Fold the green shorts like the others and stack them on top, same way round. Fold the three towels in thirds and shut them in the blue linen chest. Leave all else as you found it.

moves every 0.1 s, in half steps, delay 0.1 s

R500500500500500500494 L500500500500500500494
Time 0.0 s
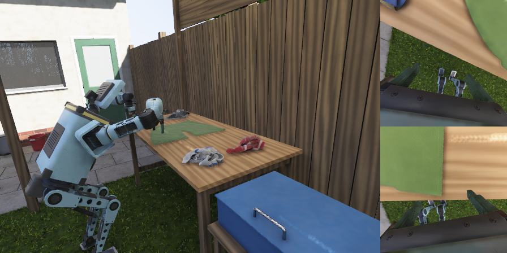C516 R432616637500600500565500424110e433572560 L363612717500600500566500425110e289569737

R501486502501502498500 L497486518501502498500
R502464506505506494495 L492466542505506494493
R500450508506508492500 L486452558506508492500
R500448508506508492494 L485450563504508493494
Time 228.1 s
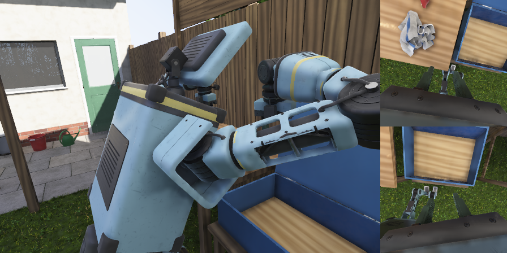C516 R561561417507600504575497434046e571521342 L516566509508600505548500412047e460528565

B496534501
B495534501
B495534501
B495535500
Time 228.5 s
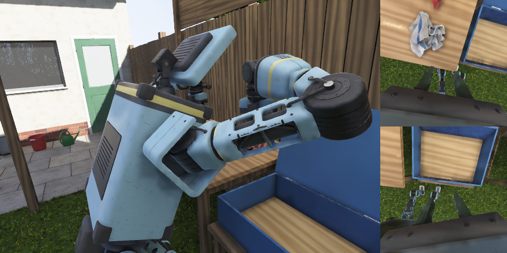C516 R551561431507600504575497434046e562521354 L506566523508600505549500413047e451528577

B495536500
B495537501
B496538501
B496538501
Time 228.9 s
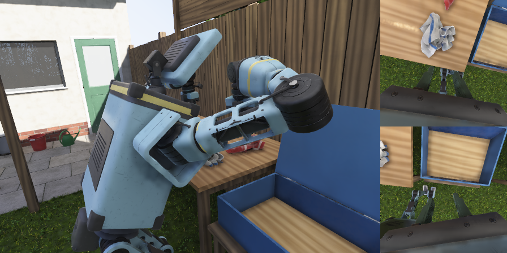C516 R542561444507600504575497434046e552521367 L496566536508600505549500413047e441528590

B495538501
B495538501
B495539500
B495540500
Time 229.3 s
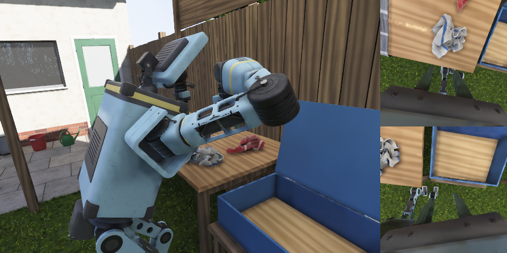C516 R531561458507600504575497434046e543521381 L486566550508600505549500413047e430528603

B495540501
B494540501
B494540501
B495540501
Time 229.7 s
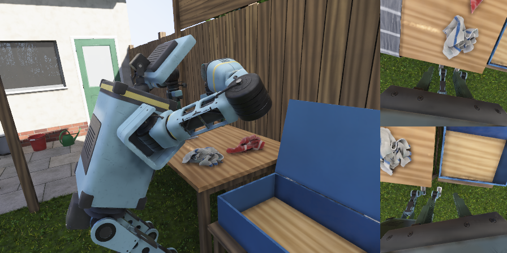C516 R522561471507600504576497435046e532521396 L476566563508600505549500413047e419528618

B495540501
B495541501
B495541501
B495541501
